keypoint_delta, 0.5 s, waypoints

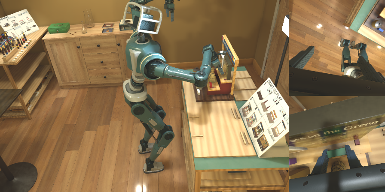R 476 1002 1596, 50 87 -2, -2 -1 -100, 41. L 147 741 2058, 0 100 0, 21 0 -98, 110. Base. Camera 2014, -5 59 80, 100 9 0

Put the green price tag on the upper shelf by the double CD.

R500511498499500498500501509 L500500500 B500500500
